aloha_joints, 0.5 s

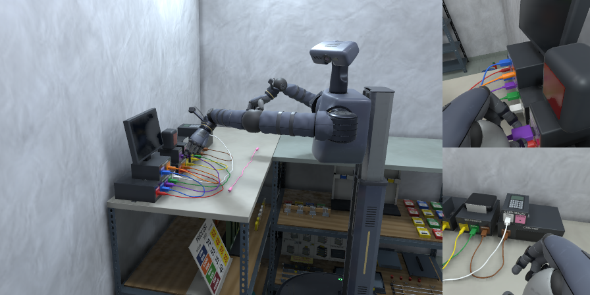R joints 135 110 -111 133 -95 70 -123, 398 -362 206, 17 48 -86, 94 -34 0, 14, tips 15 26 124, 15 67 125, 6 44 74, -10 40 66, -22 39 60. L joints 89 -14 -99 43 -128 101 -29, 686 -14 104, 50 0 -87, -6 -100 -4, 3, tips 13 -35 124, 15 -62 126, 6 -45 63, -10 -43 56, -21 -42 51. Torso joints 683. Base. Camera 358 1631 636, 10 -95 -29, -99 -10 0
[1.559, -0.237, -1.736, 0.757, -2.242, 1.755, -0.502, 0.04, 0.013, -0.035, 0.124, 0.015, -0.062, 0.126, 0.006, -0.045, 0.063, -0.010, -0.043, 0.056, -0.021, -0.042, 0.051, 2.348, 1.922, -1.930, 2.326, -1.657, 1.226, -2.154, 0.15, 0.015, 0.026, 0.124, 0.015, 0.067, 0.125, 0.006, 0.044, 0.074, -0.010, 0.040, 0.066, -0.022, 0.039, 0.060, 0.683, 0.000, 0.000, 0.000]

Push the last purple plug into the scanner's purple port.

[1.538, -0.320, -1.749, 0.576, -2.252, 1.684, -0.573, 0.00, 0.021, -0.066, 0.110, 0.022, -0.025, 0.108, 0.006, -0.045, 0.063, -0.010, -0.043, 0.056, -0.021, -0.042, 0.051, 2.346, 1.916, -1.939, 2.315, -1.659, 1.218, -2.158, 0.15, 0.015, 0.026, 0.124, 0.015, 0.067, 0.125, 0.006, 0.044, 0.075, -0.010, 0.040, 0.066, -0.022, 0.039, 0.059, 0.683, 0.000, 0.000, 0.000]
